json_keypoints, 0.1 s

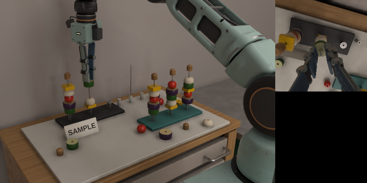R 693 81 175, 2 1 -100, 55 -83 0, 19. Base. Camera -242 476 517, 78 -50 -37, -54 -84 0
{"arm": {"points": [690.4, 79.2, 294.6, 682.6, 96.7, 174.5, 704.1, 64.4, 174.7]}, "base": [0.0, 0.0, 0.000]}

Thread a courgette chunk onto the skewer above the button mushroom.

{"arm": {"points": [690.9, 79.3, 253.6, 682.6, 96.7, 133.6, 704.1, 64.3, 133.7]}, "base": [-0.2, -0.2, 0.000]}
